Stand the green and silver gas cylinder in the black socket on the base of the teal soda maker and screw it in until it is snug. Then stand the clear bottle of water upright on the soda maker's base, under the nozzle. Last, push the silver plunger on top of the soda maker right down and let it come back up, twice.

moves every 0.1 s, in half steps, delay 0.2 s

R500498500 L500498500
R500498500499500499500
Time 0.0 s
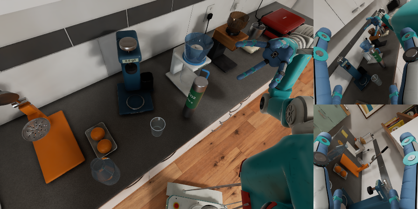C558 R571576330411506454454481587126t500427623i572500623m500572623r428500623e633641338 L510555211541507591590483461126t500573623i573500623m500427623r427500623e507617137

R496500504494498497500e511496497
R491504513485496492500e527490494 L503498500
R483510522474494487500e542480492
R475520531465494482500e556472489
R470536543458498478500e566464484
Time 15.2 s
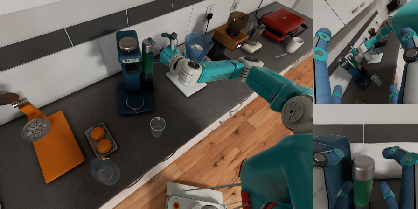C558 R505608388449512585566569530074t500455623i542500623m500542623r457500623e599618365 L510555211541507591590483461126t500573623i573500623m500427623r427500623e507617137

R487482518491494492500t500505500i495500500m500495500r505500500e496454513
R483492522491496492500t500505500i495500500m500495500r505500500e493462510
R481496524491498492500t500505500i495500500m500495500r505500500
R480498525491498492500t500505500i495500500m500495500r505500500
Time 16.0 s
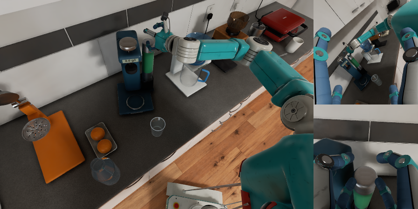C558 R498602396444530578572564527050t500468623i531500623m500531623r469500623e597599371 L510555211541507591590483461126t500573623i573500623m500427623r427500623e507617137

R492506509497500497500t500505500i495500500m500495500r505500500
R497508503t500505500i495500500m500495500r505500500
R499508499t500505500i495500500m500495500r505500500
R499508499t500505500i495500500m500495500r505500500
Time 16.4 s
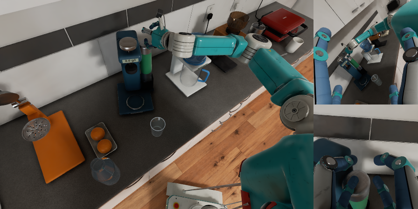C558 R495603399445534576574562525038t500474623i525500623m500525623r474500623e595597371 L510555211541507591590483461126t500573623i573500623m500427623r427500623e507617137

R499506499t500505500i495500500m500495500r505500500
R501504499t500505500i495500500m500495500r505500500
R501502499t500505500i495500500m500495500r505500500
Rt500505500i495500500m500495500r505500500
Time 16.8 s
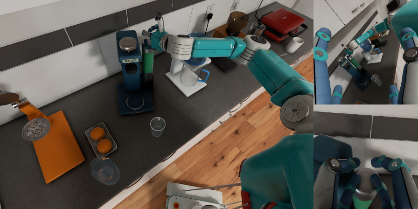C558 R495605399445534576574562525027t500480623i520500623m500520623r480500623e594598371 L510555211541507591590483461126t500573623i573500623m500427623r427500623e507617137

Rt500505500i495500500m500495500r505500500
Rt500505500i495500500m500494500r505500500
Rt500505500i494500500m500494500r505500500
Rt500505500i494500500m500494500r506500500
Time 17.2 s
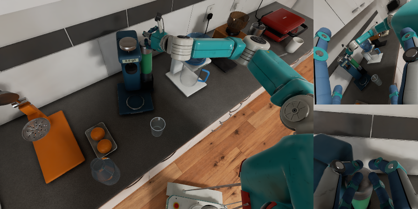C558 R495606399445534576574562525016t500486623i515500623m500515623r485500623e594598371 L510555211541507591590483461126t500573623i573500623m500427623r427500623e507617137

Rt500505500i494500500m500494500r506500500
R501498501t500505500i494500499m500494499r506500499
R500498503t500505500i494500499m500494499r506500499
Rt500505500i494500499r506500499
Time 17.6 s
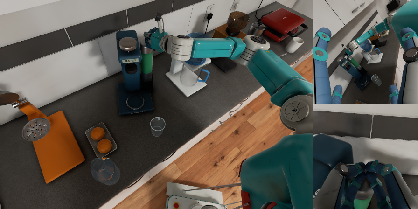C558 R494606399445534576574562525004t500491623i509500624m500509624r491500624e594598371 L510555211541507591590483461126t500573623i573500623m500427623r427500623e507617137

Rt500504497i492500496m500492496r507500496
Rt500506497i491500496m500491496r509500496
Ri490500496m500490496
Ri491500496m500491496
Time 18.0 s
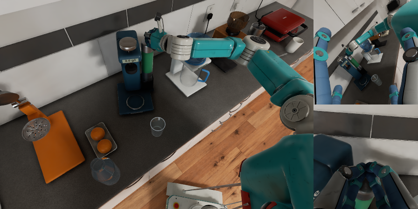C558 R494606399445534576574562525001t500493625i508500625m500507625r492500625e594598371 L510555211541507591590483461126t500573623i573500623m500427623r427500623e507617137

hold
hold
hold
hold
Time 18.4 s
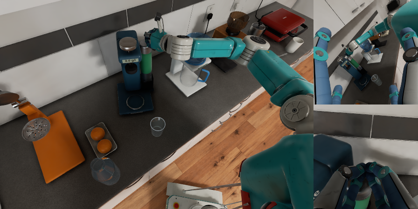C558 R494606399445534576574562525000t500493624i507500625m500507625r493500625e594598371 L510555211541507591590483461126t500573623i573500623m500427623r427500623e507617137

hold
Rt500505497i492500495
Rm500492495
hold
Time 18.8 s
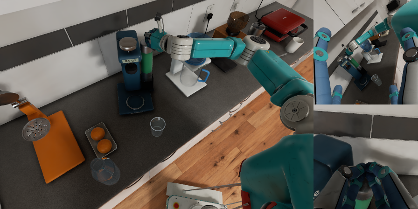C558 R494606399445534576574562525000t500493624i507500625m500507625r493500625e594598371 L510555211541507591590483461126t500573623i573500623m500427623r427500623e507617137

hold
hold
Rr508500496
hold
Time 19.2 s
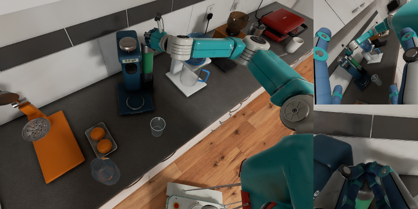C558 R494606399445534576574562525000t500493624i507500624m500507624r493500624e594598371 L510555211541507591590483461126t500573623i573500623m500427623r427500623e507617137

hold
Ri493500496r507500496
Rt500504497m500493496
hold
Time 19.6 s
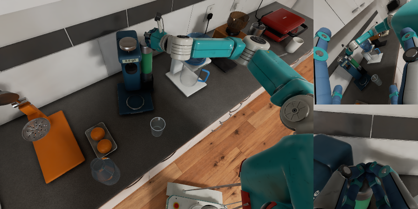C558 R494606399445534576574562525000t500493624i507500624m500507624r493500624e594598371 L510555211541507591590483461126t500573623i573500623m500427623r427500623e507617137

hold
hold
hold
hold
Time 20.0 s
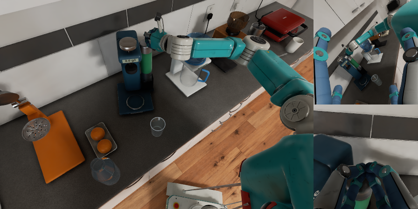C558 R494606399445534576574562525000t500493623i507500624m500507624r493500624e594598371 L510555211541507591590483461126t500573623i573500623m500427623r427500623e507617137

hold
hold
R501502499
R503506500
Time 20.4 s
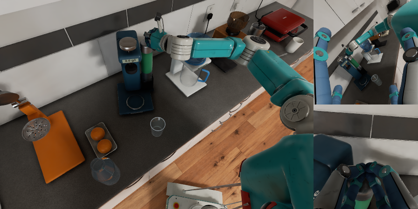C558 R494606399445534576574562525000t500493623i507500624m500507624r493500624e594598371 L510555211541507591590483461126t500573623i573500623m500427623r427500623e507617137

R503508500r506500496
R501508499
R501508499i494500496
R501508501499502501500m500494496
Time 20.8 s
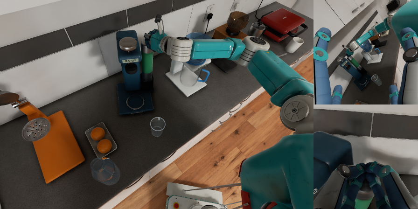C558 R494608399445534576574562525000t500493623i507500624m500507624r493500624e594599371 L510555211541507591590483461126t500573623i573500623m500427623r427500623e507617137

R501508501499504501500
R501510499500506500500
R500514500501508499500t500504498
R499518501500508497500
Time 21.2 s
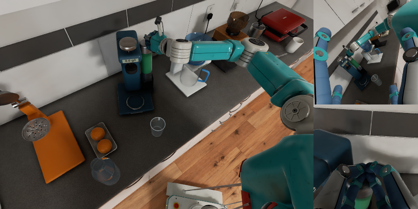C558 R495609399446534577574563524001t500493623i507500623m500507624r494500623e594600371 L510555211541507591590483461126t500573623i573500623m500427623r427500623e507617137

R500522503499508499500t500503498
R501524501499508499500r503500498
R502528504500508497500m500494496
R502532504498508496500t500504497
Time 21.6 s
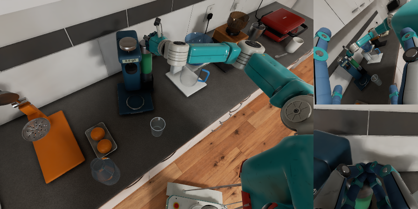C558 R494610398451533580575564520003t500492623i507500623m500508624r496500622e591602370 L511555211541507591590483461126t500573623i573500623m500427623r427500623e507617137

R497534503498508496500
R496538502498508496500t500503498m500494497r500500499
R496542504498508496500t500503498
R496546504497508494500r499500499
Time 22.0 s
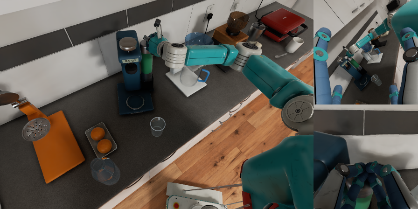C558 R495610398455532584575564516003t500491623i508500623m500508623r498500622e589604369 L511555210541507591590483461126t500573623i573500623m500427623r427500623e507617137

R496550504495508493500m500495497
R495504506500498500500r498500499
Rt500503498m500496498
Rm500495497
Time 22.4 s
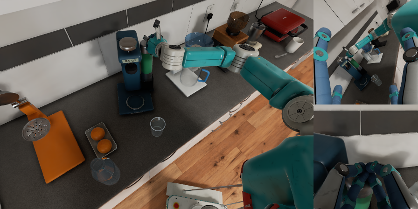C558 R495610398459532586576564512004t500491623i508500624m500508623r498500621e586606368 L511555210541507591590483461126t500573623i573500623m500427623r427500623e507617137

Rr499500500
R501508501
Rm500495497
R501506501
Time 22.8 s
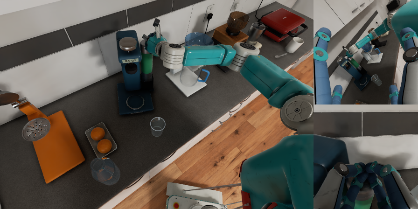C558 R494610399457531585575565514005t500491622i507500623m500509623r497500620e587604369 L510555211541507591590483461126t500573623i573500623m500427623r427500623e507617137

R501502501r499500500
R503494497t500502498
R512484487m500495498
R524478473500498500500t500500499i496500499m500498499r498500501
R534480453500494500500t500483506i517500506m500519507r478500508
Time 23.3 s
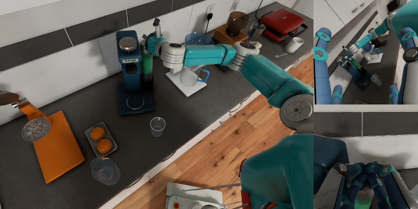C558 R495609398457532585575564514005t500491622i507500623m500509623r495500621e587604369 L510555211541507591590483461126t500573623i573500623m500427623r427500623e507617137

R541488437500490503500t500453507i550500506m500552506r445500508e534498504
R543502423503482506500t500442502i560500502m500564498r435500501e544504502
R539512414505476507500t500453496i553500495m500551493r448500494e551504503
R532516408505472507500t500473493m500526491r473500492e543506501
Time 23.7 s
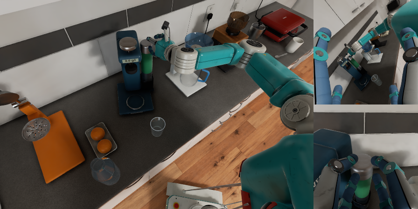C558 R502606387452531582573565519062t500462630i532500630m500538632r463500632e593602370 L510555211541507591590483461126t500573623i573500623m500427623r427500623e507617137

R519520407502470507500t500489496m500510496e530514497
R501522406502470507500t500496498r497500498e508526494
R484524407503470506500e485538489
R468524410503472506500t500501500m500499500e468548485
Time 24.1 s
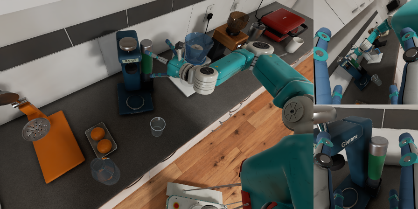C558 R507610366433525570564568536126t500425623i572500624m500575623r426500624e602604370 L510555211541507591590483461126t500573623i573500623m500427623r427500623e507617137

R460524410503474506500t500501500i500500499r500500499e456552480
R458520409503474506500m500499500e452552476
R458518409503474503500e449550473
R461512409501478501500
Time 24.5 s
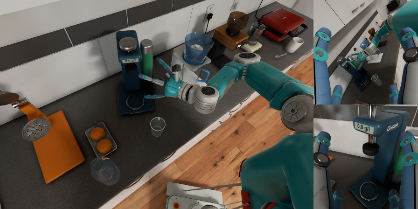C558 R499616346419520555552569550126t500426623i573500624m500574624r427500623e595614367 L510555211541507591590483461126t500573623i573500623m500427623r427500623e507617137

R464506406500480500500t500501500m500499500
R464500403499482499500
R465498401500484497500r501500500
R468498401500486497500
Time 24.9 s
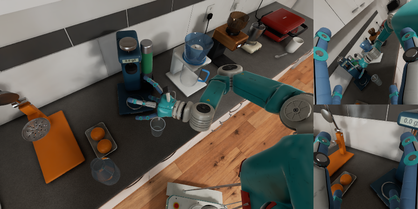C558 R491619327412519543543569558126t500427623i573500623m500573624r427500623e582624360 L510555211541507591590483461126t500573623i573500623m500427623r427500623e507617137

R467498403497486497500
R467496403497484497500e426504447
R467496403500484497500e427492450
R467496403500486497500
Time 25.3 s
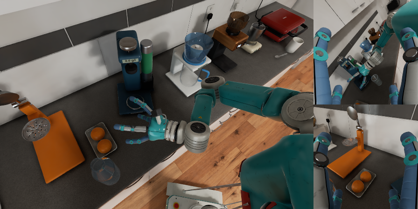C558 R481619302407522531537569562126t500427623i573500623m500572624r428500623e565630348 L510555211541507591590483461126t500573623i573500623m500427623r427500623e507617137

R468498404498486496500
R471498412498486496500e448490448
R477496430499488499500e453476466
R485496454499492499500e469482478
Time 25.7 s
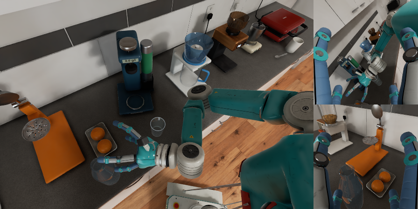C558 R473619280405524521532568566126t500427623i573500623m500572624r428500623e549629335 L510555211541507591590483461126t500573623i573500623m500427623r427500623e507617137

R493498472e484494485
R498496487500498500500
hold
hold
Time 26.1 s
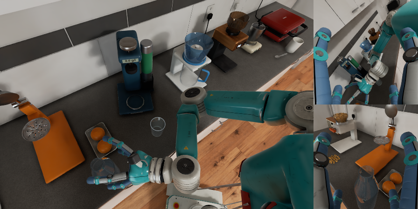C558 R470619271405525516529569567126t500427623i573500623m500572624r428500623e542626329 L510555211541507591590483461126t500573623i573500623m500427623r427500623e507617137

hold
R503498500
R500502500500500503500
R496512502500500506500
R488526505501500511500
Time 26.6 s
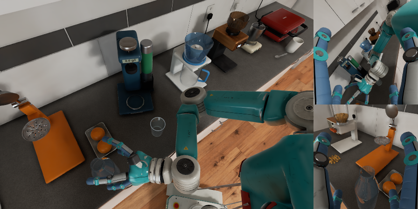C558 R470619271404525516529569567126t500427623i573500623m500572624r428500623e542626329 L510555211541507591590483461126t500573623i573500623m500427623r427500623e507617137

R476546505503500521500
R469564507504500528500
R469568507504500528500
R472564507503500524500
